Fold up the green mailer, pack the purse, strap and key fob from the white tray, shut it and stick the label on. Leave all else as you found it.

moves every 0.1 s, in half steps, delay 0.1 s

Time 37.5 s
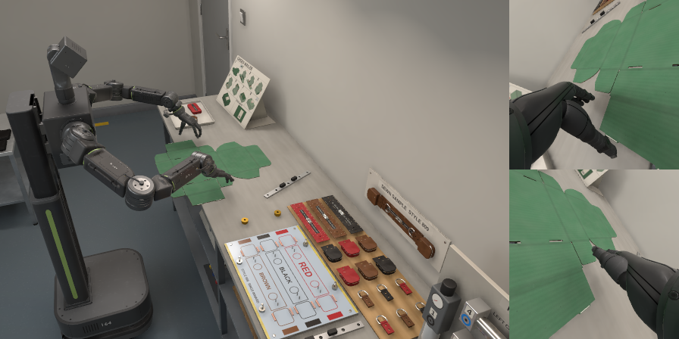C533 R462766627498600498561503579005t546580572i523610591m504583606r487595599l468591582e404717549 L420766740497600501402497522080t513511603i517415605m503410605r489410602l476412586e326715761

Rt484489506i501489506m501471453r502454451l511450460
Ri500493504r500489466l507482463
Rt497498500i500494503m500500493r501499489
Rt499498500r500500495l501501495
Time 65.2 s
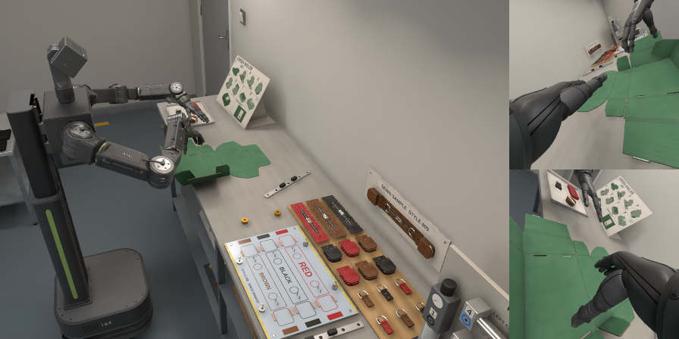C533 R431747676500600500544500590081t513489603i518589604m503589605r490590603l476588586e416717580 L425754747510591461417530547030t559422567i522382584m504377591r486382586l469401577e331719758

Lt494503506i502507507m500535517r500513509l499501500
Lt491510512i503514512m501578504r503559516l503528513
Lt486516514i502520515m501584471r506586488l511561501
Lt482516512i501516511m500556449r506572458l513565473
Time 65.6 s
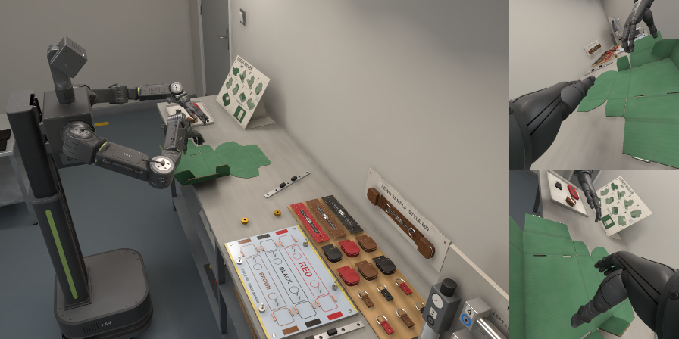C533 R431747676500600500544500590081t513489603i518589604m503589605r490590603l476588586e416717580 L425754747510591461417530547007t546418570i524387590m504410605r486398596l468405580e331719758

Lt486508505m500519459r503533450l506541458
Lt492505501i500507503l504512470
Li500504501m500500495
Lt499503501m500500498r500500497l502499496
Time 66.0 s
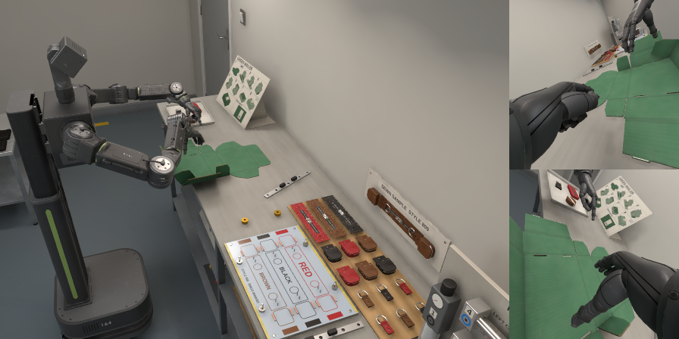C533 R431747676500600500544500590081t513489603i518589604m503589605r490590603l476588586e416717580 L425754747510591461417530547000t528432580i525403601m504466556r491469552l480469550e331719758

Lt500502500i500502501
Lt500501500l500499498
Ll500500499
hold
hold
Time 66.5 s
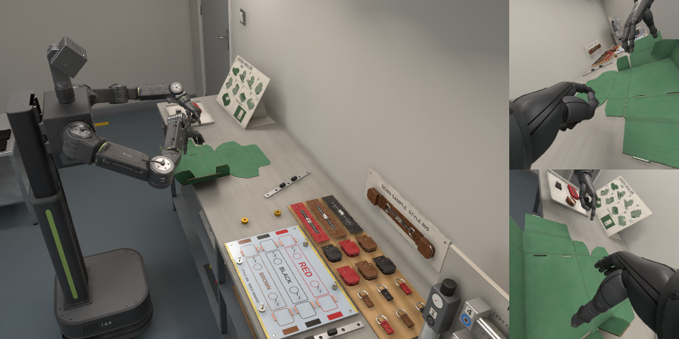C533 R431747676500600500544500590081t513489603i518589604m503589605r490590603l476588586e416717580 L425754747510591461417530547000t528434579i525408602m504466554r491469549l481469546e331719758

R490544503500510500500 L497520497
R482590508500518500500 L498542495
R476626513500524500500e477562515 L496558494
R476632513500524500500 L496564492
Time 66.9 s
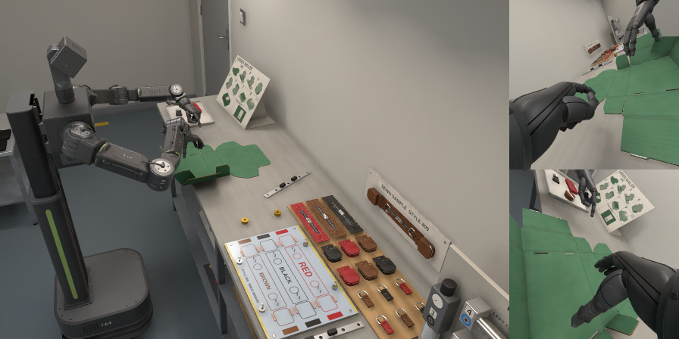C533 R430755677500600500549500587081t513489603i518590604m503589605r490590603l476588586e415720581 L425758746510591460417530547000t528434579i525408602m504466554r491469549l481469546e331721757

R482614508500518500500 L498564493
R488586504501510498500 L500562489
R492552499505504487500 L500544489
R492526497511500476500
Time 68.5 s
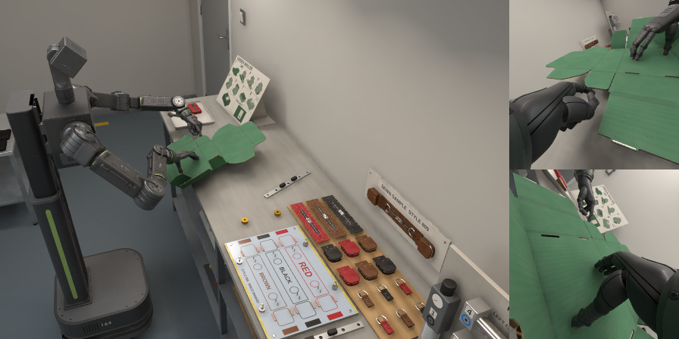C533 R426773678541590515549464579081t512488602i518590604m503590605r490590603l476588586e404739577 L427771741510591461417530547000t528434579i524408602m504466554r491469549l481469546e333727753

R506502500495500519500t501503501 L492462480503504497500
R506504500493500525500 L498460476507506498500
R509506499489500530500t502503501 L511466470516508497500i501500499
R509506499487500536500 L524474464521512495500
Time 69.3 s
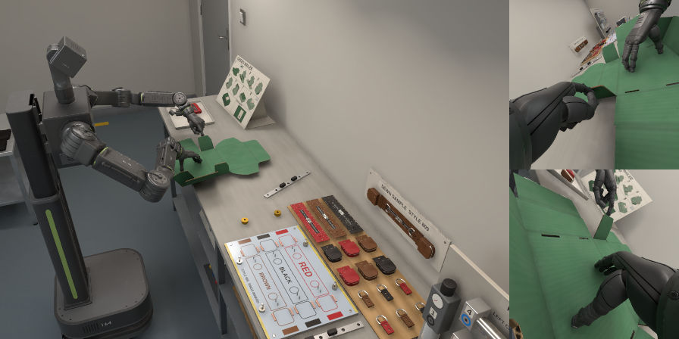C533 R427774678511599503557491582081t513489603i518590604m503590605r490590603l476588586e409733581 L432764732511596476423524559000t528434579i524408602m504466554r491469549l481469546e336723754

R503506499495500519500 L536504437527506497500
Rt502506501 L530508436518502502500
L525518439512498507500i501498500
Rt500501500m500498501 L521526444510496508500
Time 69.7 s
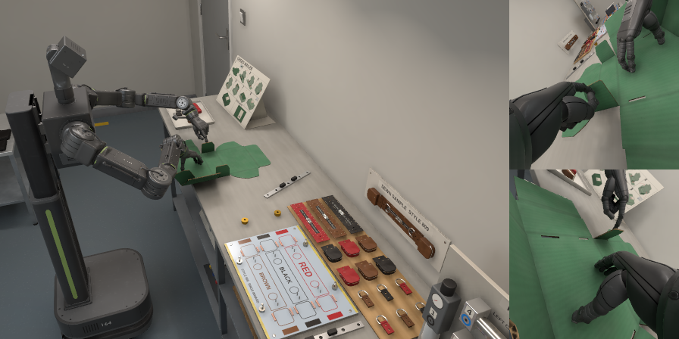C533 R427774678501600501557499582081t514494604i518590604m503591605r490590603l476588586e410731583 L438765723512599490425515564000t528434579i524408602m504466554r491469549l481469546e342722752

L515536452508494507500e531502479
Rm500498501 L510540461504492506500
L505530474503492503500i500499499
Rm500498501 L500514489i500499499
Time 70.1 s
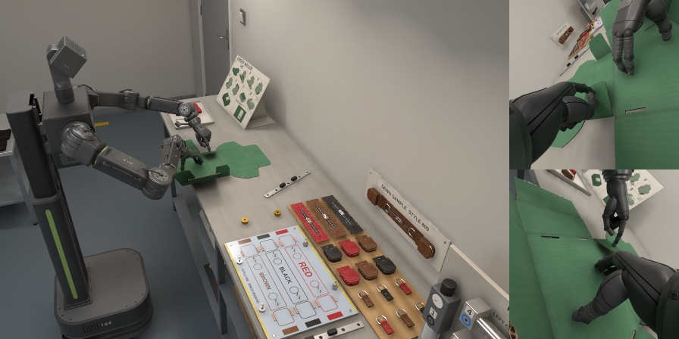C533 R427774678501600501557498582081t514494603i518590604m503590605r490590603l476588586e410731583 L440771715508600494422510562000t528434579i525407602m504466554r491469549l481469546e347722748

Rt499501500 L489482513499494497500i499499499
L477456539496490494500i499500500
L461446558494482493500
L449450564494478493500
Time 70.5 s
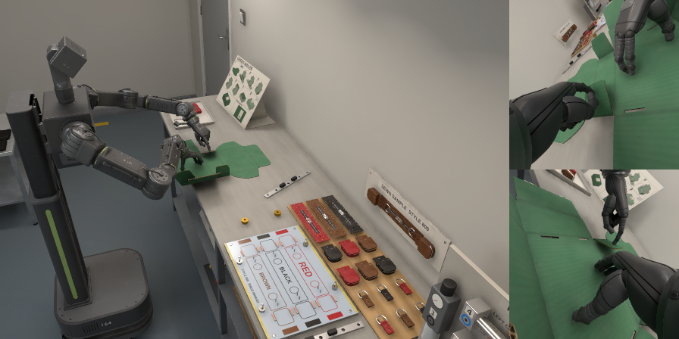C533 R427774678501600501557498582081t514494603i518590604m503590605r490590603l476588586e410731583 L438768718509599493420512558000t528434579i524406601m504466554r491469549l481469546e345722750

Rm500497501 L429466553496474492500
L417480533496472492500i500501500
Rm500497502 L432490516496480494500
Rt499501501
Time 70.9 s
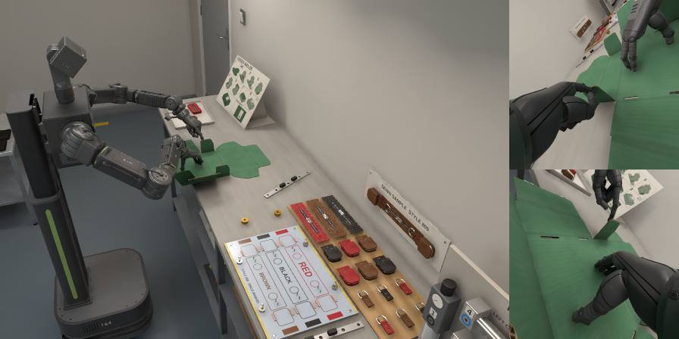C533 R427774678501600501557498582081t514493603i518590604m503590605r490590603l476588586e410731583 L428763726515599493413517546000t528434579i524408602m504466554r491469549l481469546e332718758

L485498499498496499500
Rt499498500
Rt499497500
Rt499496499
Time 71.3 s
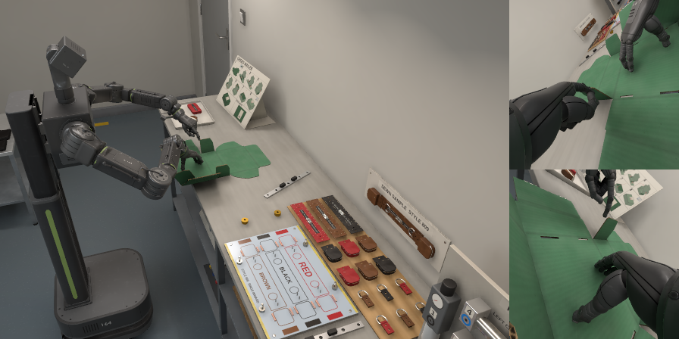C533 R427774678501600502557498582081t513492604i518590604m503590606r490590603l476588586e410731583 L424762726516598492411518543000t528434579i524408601m504466554r491469549l481469546e326718760

Rt499496499
hold
Rt500498499
Rt501500500
Rm501497500
R499506497 L498500499
R499494497497498503500 L467500507502504501500
R498476499497496503500 L424500517501508503500
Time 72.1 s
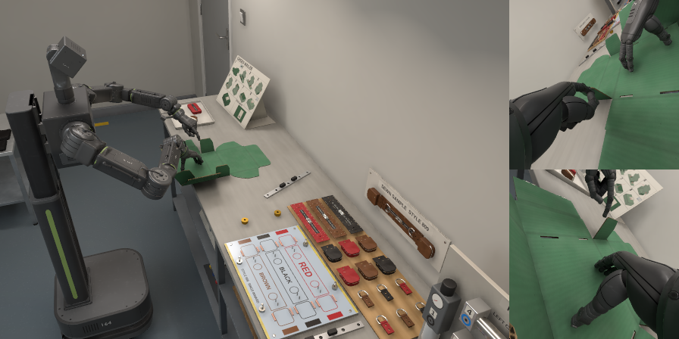C533 R427775678501600502557498582081t513489603i518590604m504590605r490590603l476588586e410731583 L424762727516598492411518543000t528434579i524408601m504466554r491469549l481469546e326718760

R497472501497486503500 L386500526501512503500
R499474504497474501500m499500500 L366500529502514505500
R500486506498464499500m499502500 L366504523506516502500
R504496508497458501500e513474505 L375510516513516499500
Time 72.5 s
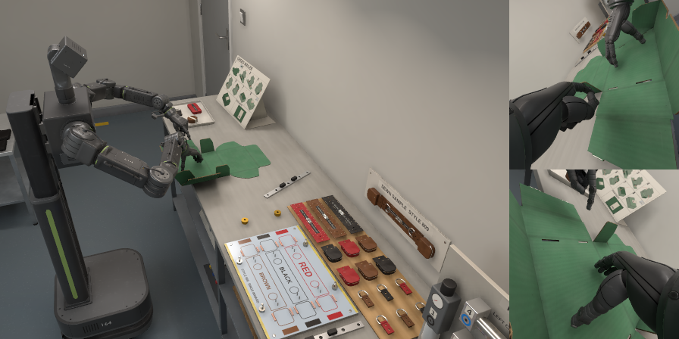C533 R427771679500600500552500586081t513489603i518590604m504587606r490590603l476588586e412729583 L410763730514599493414516548000t528434579i524408601m504466554r491469549l481469546e313713763

R503498510497456501500 L390518504522514491500
R503498510497454501500 L404524494531514486500
R503498510499454502500 L414528485537514482500
R503500510499454502500 L420528481540514478500
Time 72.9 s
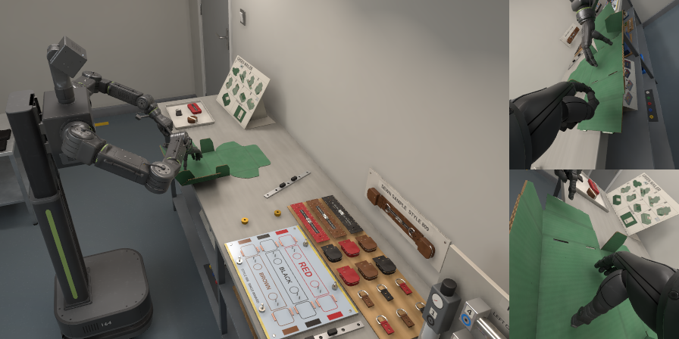C533 R428771680500600498530502596081t513489603i518590604m503589606r490590603l476588586e414725584 L391766733518598502418514556000t528434579i524408601m504466554r491469549l481469546e297705765

R503502510500456500500 L428526480537512480500
R502508507498458499500 L437522481533512480500
R500520504498470499500 L448520479527510484500
R499534502500482500500 L461518477522508487500
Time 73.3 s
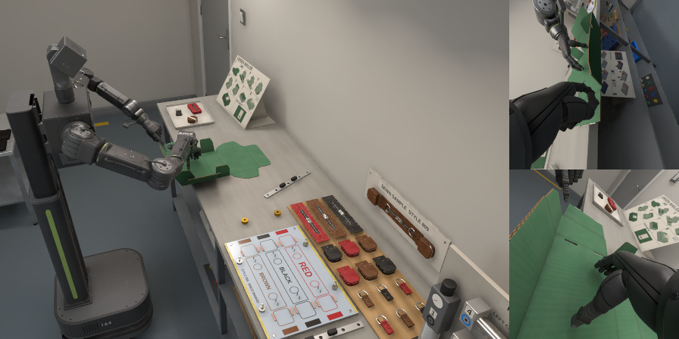C533 R428772682500600497505503600081t513489603i518590604m503589606r490590603l476588586e415723587 L380770731530593521423510563000t528434579i524408601m504466554r491469549l481469546e288699764

R500534500 L482516463514506490500
R499524497m500501500 L500514449
L514514439
Rm501502501 L520516439
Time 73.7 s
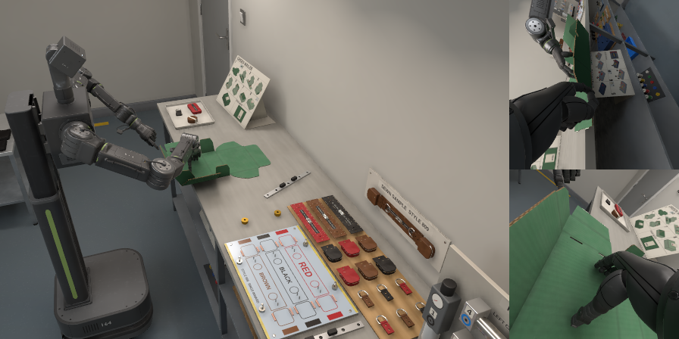C533 R428774683501600499497501600081t513489603i518590604m503589604r490590603l476588586e414724589 L375773726536589529426508567000t528434579i524408601m504466554r491469549l481469546e287700763

L525508456
L527496478
Rm500502502 L534486500499500504500
Rm500503502 L540480513495500507500
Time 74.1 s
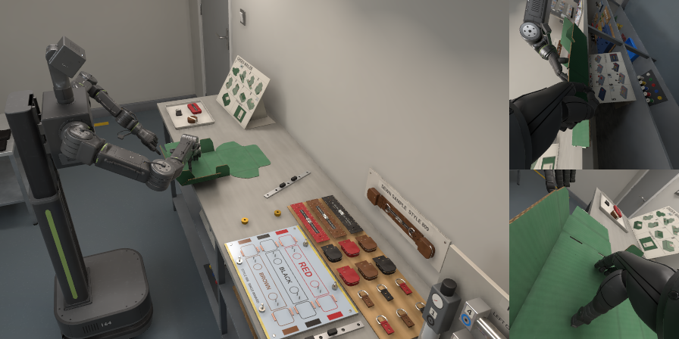C533 R428775683501600501497499600081t513489603i518590604m504589604r490590603l476588586e414725588 L379774718536589529427508567000t528434579i524408601m504466554r491469549l481469546e292707763

L549476518486500514500
Rm500503502 L555474518475500521500
Rm500503502 L562474512467504526500i500501501e555496507
L564474505464508529500
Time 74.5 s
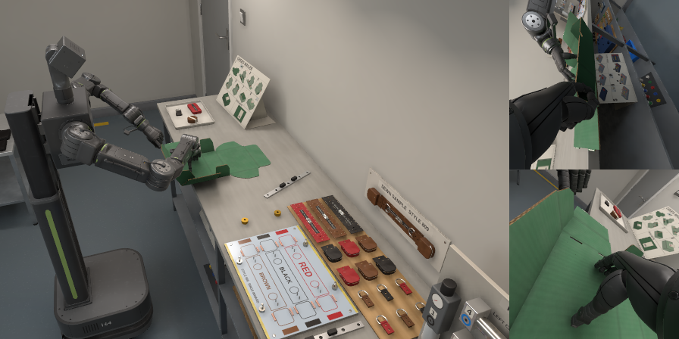C533 R428774683501600501497499600081t513489603i518590604m503589604r490590603l476588586e414725588 L386771720530592524426507567000t528434579i524408601m504466554r491469549l481469546e297708764

Rm500504502 L566476495463510531500
Rm500504502 L564480483465514532500i499498500
Rm500505502 L564484466471522526500i499497499
Rm500505502 L561488450479530518500
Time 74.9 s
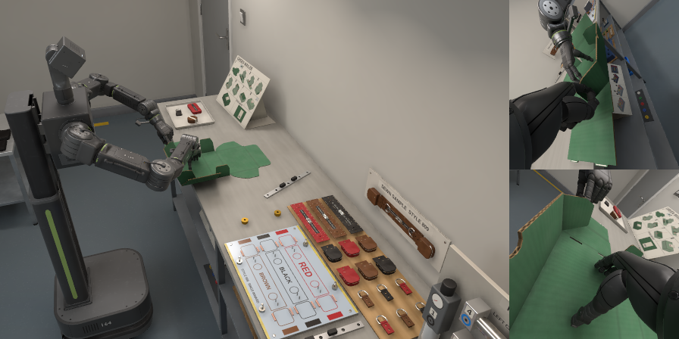C533 R428774683501600501497499600081t513489603i518590604m503588605r490590603l476588586e414725588 L396768720514599504428508569000t528434579i524410603m504466554r491469549l481469546e309709765

L552494440488536510500
Rm500506501 L539502435493542506500i500497499
L522510434497542501500i500496499
L508518433500540500500i501496498
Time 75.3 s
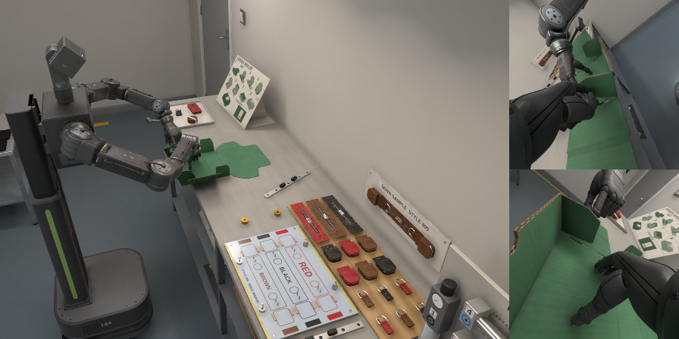C533 R429774683501600501497499600081t513489603i518590604m504588606r490590603l476588586e414725588 L404767711505600493442509581000t528434579i523409603m504466554r491469549l481469546e323714762

Rm499506500 L497520445500530500500
Rm499507500 L494516464500520500500i501497498
L497506490498508499500i501499499
L505496517498500499500
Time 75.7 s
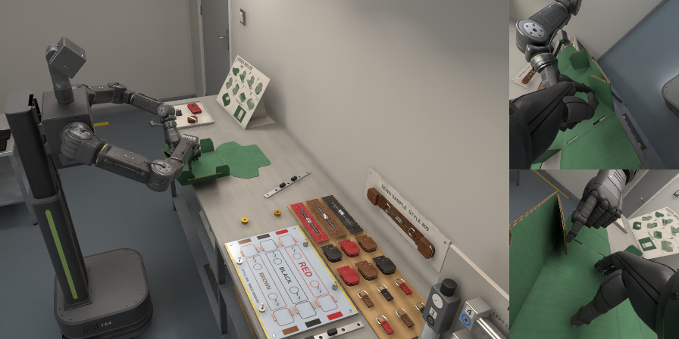C533 R429774683501600501497499600081t513489603i518590604m504589606r490590603l476588586e414725588 L405769701504600492458509590000t528434579i524406601m504466554r491469549l481469546e330718759

L508488554494494498500i501500500
L505484591491492495500
L488490607494492483500e434482523
Rm499507499 L464500602497496469500i500502501e407478526
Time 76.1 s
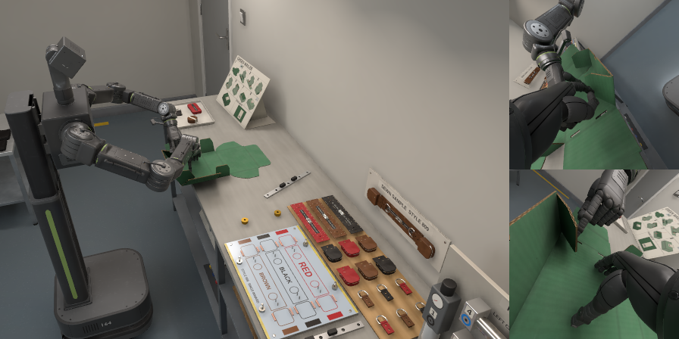C533 R429774682501600501497499600081t513489603i518590604m504589606r490590603l476588586e414725588 L406768707505599490457511590000t528434579i524405601m504466554r491469549l481469546e328718760

L462506575500498470500
L473506545503500480500
L489504519
hold
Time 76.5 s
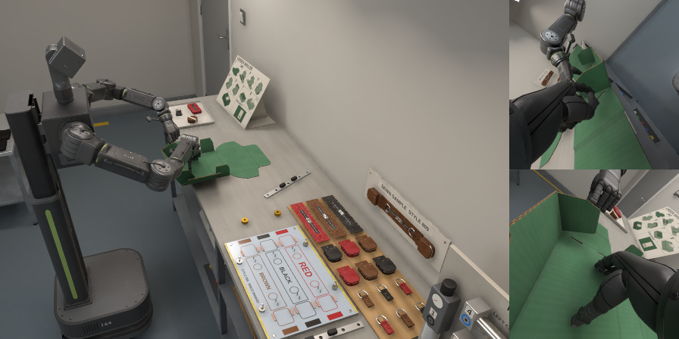C533 R428774683501600501497499600081t513489603i518590604m503591605r490590603l476588586e414725588 L401768721520597489458519589000t528434579i524407602m504466554r491469549l481469546e315715763

L500500500500500500500
Rm499503501
Rm499502501
Rt499501500m499501501
Rm500501502
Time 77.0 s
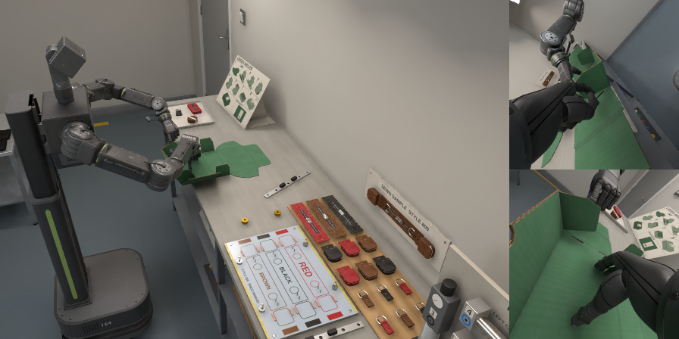C533 R428775683501600501496499600081t513489603i518590604m503593604r490590603l476588586e414725588 L401768721521597489458519589000t528434579i524407602m504466554r491469549l481469546e314714763

Rm500500502
Rm500499502
Rm500499502
hold
Rm500498502 L489502507502500494500
L459510530505502481500
Rt500499500m499497502 L427516552508502467500
L406522570512502455500
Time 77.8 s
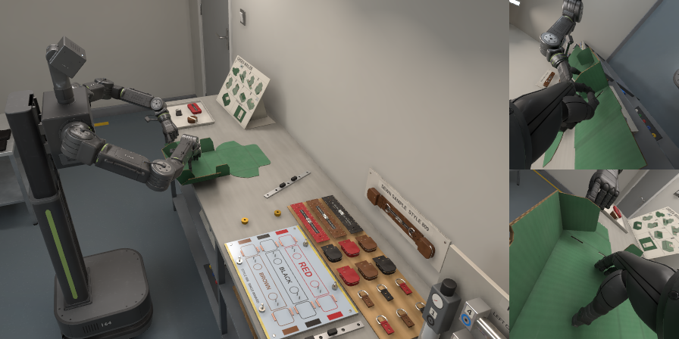C533 R429775683501600501496499600081t512490603i518590604m504592605r490590603l476588586e414725588 L399769723524597490459519589000t528434579i524407602m504466554r491469549l481469546e311714763

Rm499496502 L404534575515502452500
Rm500496503 L421554575519502454500
L445574569521500461500
Rm501496503 L475578555517500472500
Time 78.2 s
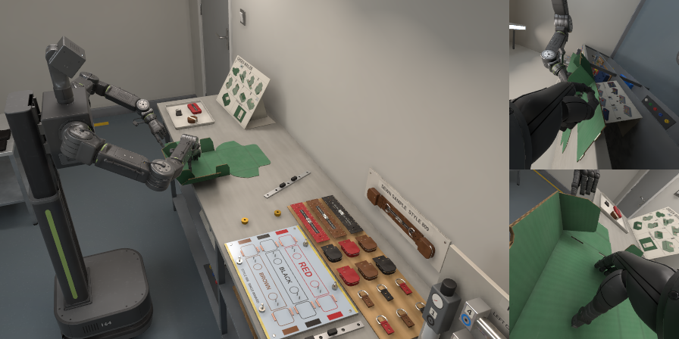C533 R428774683501600501496499600081t512489603i518590604m503592605r490590603l476588586e414725588 L385773734548588496465523591000t528434579i524407602m504466554r491469549l481469546e293707764

Rm500495502 L502568541
Rm500495502 L521546529
L530526522
Rm500495502 L531506516
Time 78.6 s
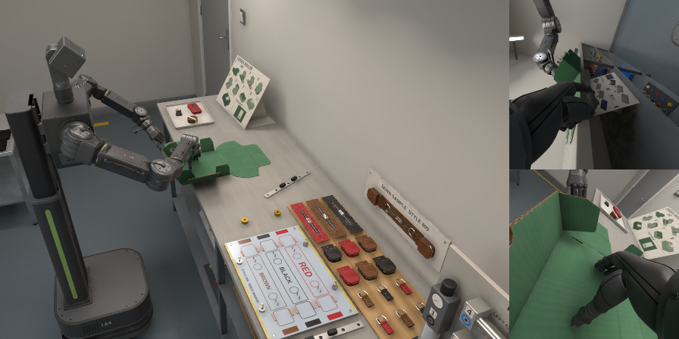C533 R428774683501600501496499600081t512489603i518590604m503591605r490590603l476588586e414725588 L384784742558582502468521592000t528434579i524407602m504466554r491469549l481469546e292711763

Rm500495502 L527492512
Rm500494502 L520476509
L513460505
Rm500494503 L510442502497500501500
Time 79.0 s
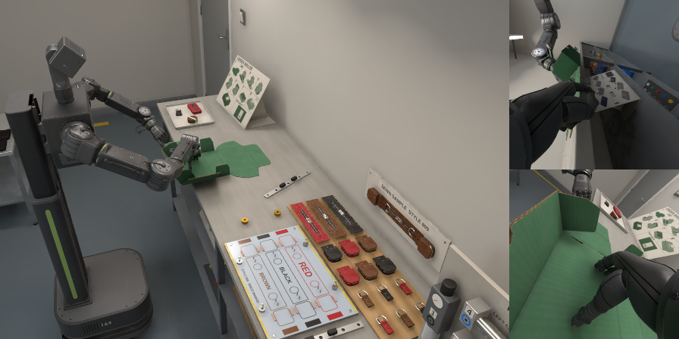C533 R428774683501600501496499600081t512489603i518590604m503591605r490590603l476588586e414725588 L388784745558581502468520592000t528434579i524407602m504466554r491469549l481469546e295713763

L510426495494500504500
L517414487490500509500
Rm501493502 L524408477488500515500i498501501
Rm501493502 L530408464487498519500
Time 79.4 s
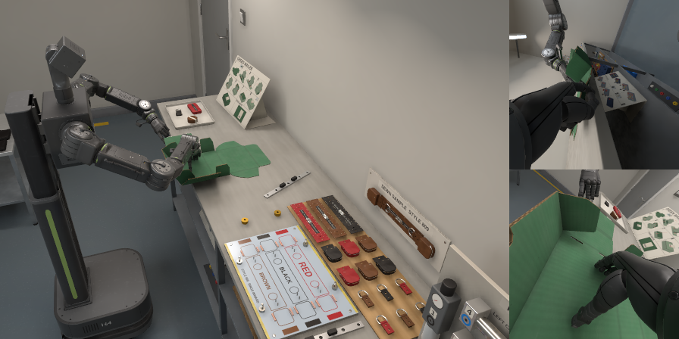C533 R428774683501600501496499600081t512489603i518590604m503591605r490590603l476588586e414725588 L390774744556583500468522592000t528434579i526407601m504466554r491469549l481469546e294709764

L536410454485494524500
Rm501493503 L540418442483490528500
L544428433483486530500
Rm500493503 L547440424484484532500i499499499
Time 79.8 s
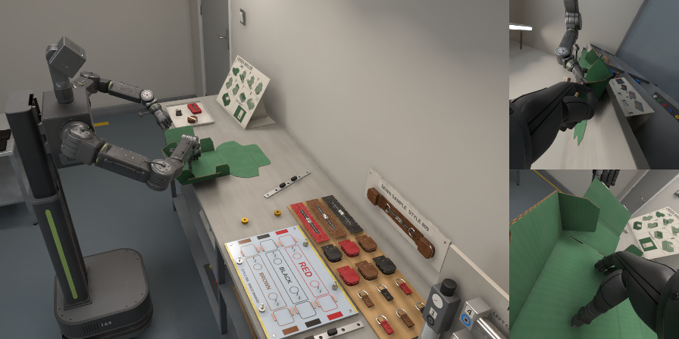C533 R428774683501600501496499600081t512489603i518590604m503590605r490590603l476588586e414725588 L395759738546589494463525589000t528434579i524409603m504466554r491469549l481469546e297706765

L547452419485482535500
Rm500492503 L545466419486482533500
L538476427489482530500i500497499e567508497
L529486438492486523500
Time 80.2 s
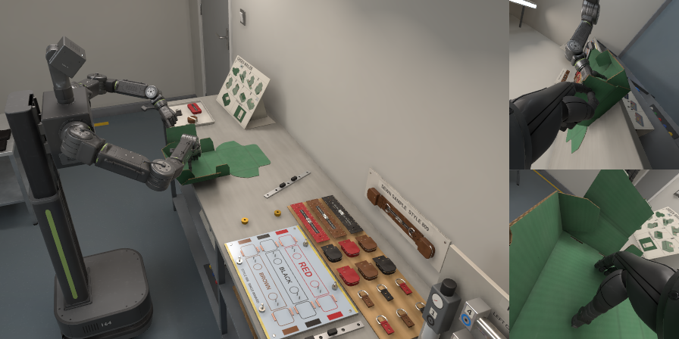C533 R428774683501600501497499600081t512489603i518590604m503591605r490590603l476588586e414725588 L402751725529595490450524583000t528434579i523410602m504466554r491469549l481469546e307709765

Rm501491503 L521494454494490515500
L514498469497494508500i501497499
L508500479499496504500
L505500487499496504500
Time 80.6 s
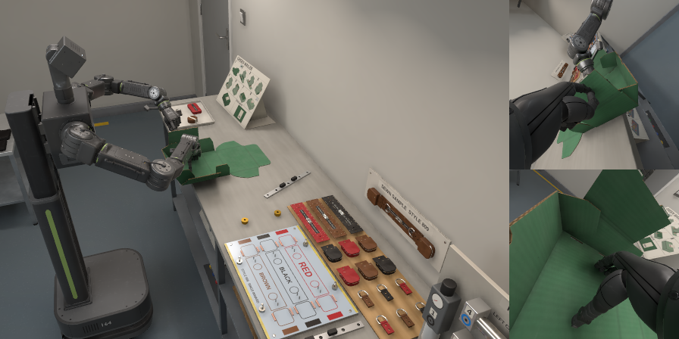C533 R428774683501600501496499600081t512489603i518590604m503591605r490590603l476588586e414725588 L405750717520597488443521579000t528434579i523408602m504466554r491469549l481469546e315710764

L503500491
L503500497
L502500501499500502500
Rm500490502 L502498507
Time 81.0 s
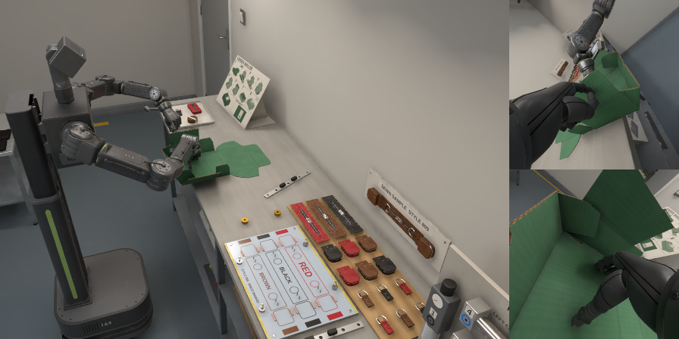C533 R428774683501600501497499600081t512489603i518590604m503591605r490590603l476588586e414725588 L406750715518598488441521578000t528434579i524408602m504466554r491469549l481469546e316710764

L500498511499498502500
L500498517501498503500
L499496527500498504500
Rm501490503 L498494546502498507500
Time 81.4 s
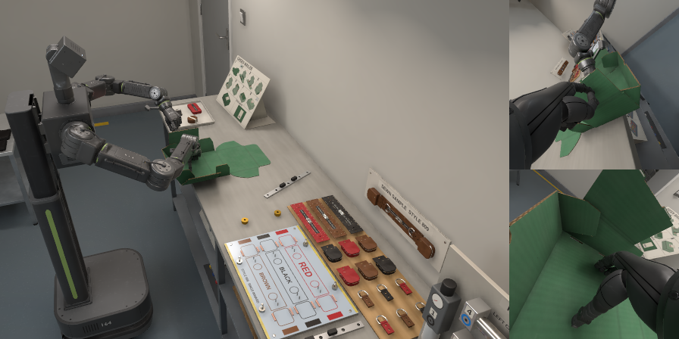C533 R428774683501600501496499600081t512489603i518590604m503590605r490590603l476588586e414725588 L406749717518598488440521578000t528434579i524407602m504466554r491469549l481469546e316710764

L498490563501496509500
L497488578502496511500
R503518497 L499488577502496511500
R516518502491504501500 L512490560504498508500
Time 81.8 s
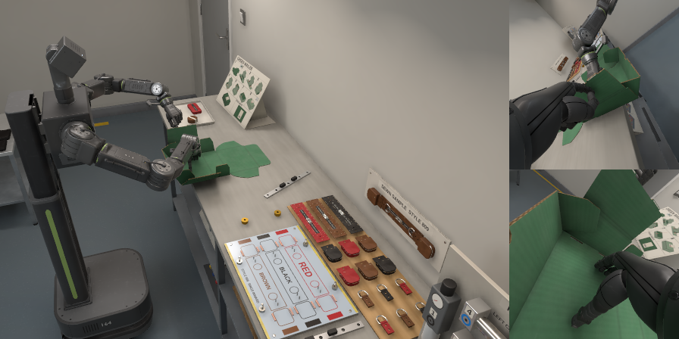C533 R428774683501600501496499600081t512489603i518590604m503590605r490590603l476588586e414725588 L405748726513598488438517577000t528434579i524407602m504466554r491469549l481469546e315708764

R532518505491506501500 L530492534506500502500i500500499
R545518510491510501500 L554494509510504497500i500501500
R553518511491512501500m496492503 L580494491513508494500e574506485
R557518513490512503500m495494503 L604496479517512489500e596506476
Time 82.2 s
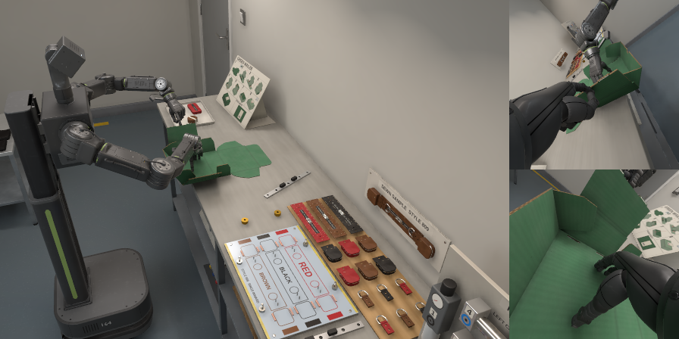C533 R432774685501600501498499600081t512489603i518589604m508587605r490590603l476588586e414725590 L409746734511599491438514577000t528434579i524407601m504466554r491469549l481469546e319709764

R555518514491512501500 L621494472520514486500i500501501
R553518511491512501500m494497502 L633494468523514485500
R547518511491512501500m494499502 L638492466523514485500
R541518509491510501500m494501502e501488539 L641492465523514483500i500499500
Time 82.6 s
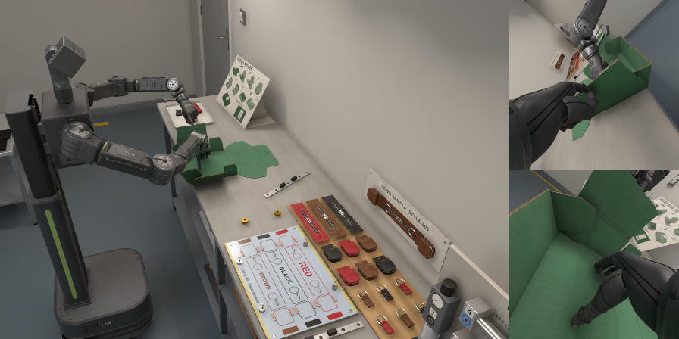C533 R440774688500600501503499600081t512489603i518589604m507584606r490590603l476588586e414724596 L427746731517599499444510583000t528434579i524409602m504466554r491469549l481469546e336710759

R532518505491508501500m495502502 L641492465523516483500i500498499
R523518502m494503501 L643492465523516483500
R517518500m494505501 L630492467523514485500
R511516498m494506501 L590496476i500497499
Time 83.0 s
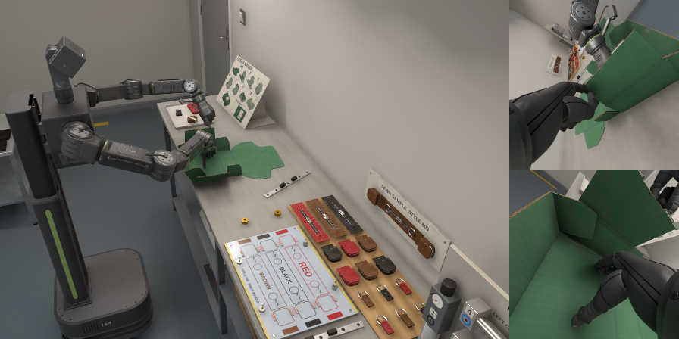C533 R445774690500600500507500600081t512489603i518589604m505584606r490590603l476588586e414722600 L450744726525596509453504588000t528434579i524410603m504466554r491469549l481469546e357708746

R506514496m494506501 L548498486509504493500
R500510496m494506500
R495506496493500502500 Li500501500
R489498494494496500500m496504500 Li500501500
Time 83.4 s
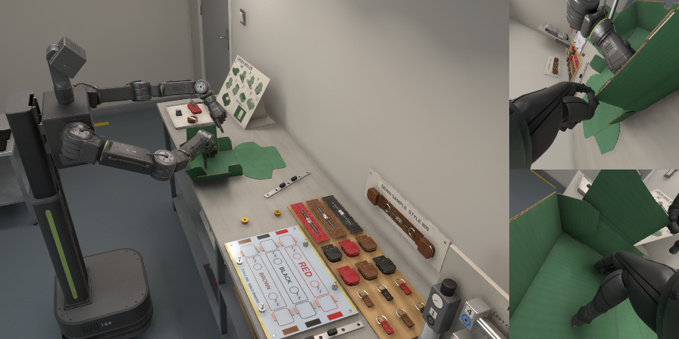C533 R447774690500600500507500600081t512489603i518589604m502588606r490590603l476588586e415722601 L461744723530594514456500590000t528434580i524407602m504466554r491469549l481469546e367706737

R482490491494494500500m497504500
R473478488496490500500m499503500
R468472488496490500500m501501499
R474476490497492501500m504498499
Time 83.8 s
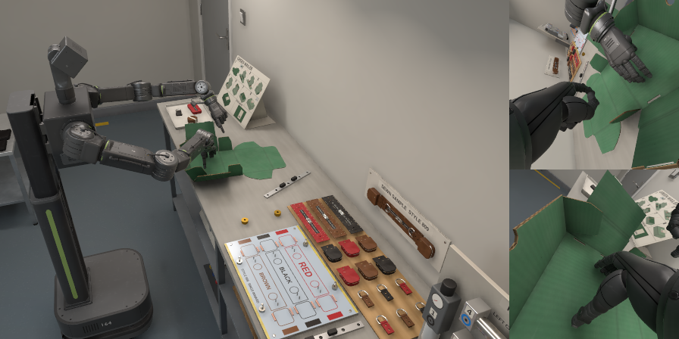C533 R445773689500600498504502600081t512489603i518589604m499592606r489590603l476588586e415721599 L462744723530594514456500590000t528434580i524408602m504466554r491469549l481469546e366706737

Rm504497499
R493496495500498500500
hold
hold
